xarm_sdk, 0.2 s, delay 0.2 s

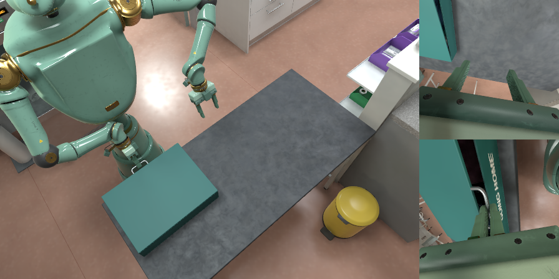R 261 -47 128, 50 1 -87, -87 -1 -50, 6. L 346 335 303, 38 0 -93, 0 100 0, 69. Base. Camera 1017 -96 1398, -43 26 -86, 62 78 -8
right.set_servo_cartesian([260.8, -46.8, 127.8, -150.2, 0.1, -89.2])
right.set_gripper_position(45)
left.set_servo_cartesian([346.2, 334.8, 302.5, 179.7, 22.2, 179.6])
left.set_gripper_position(530)
base.move(0.0, 0.0, 0.0)

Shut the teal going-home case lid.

right.set_servo_cartesian([257.9, -47.2, 107.1, -150.7, 0.1, -89.5])
right.set_gripper_position(41)
left.set_servo_cartesian([346.2, 334.8, 302.5, 179.8, 22.2, 179.6])
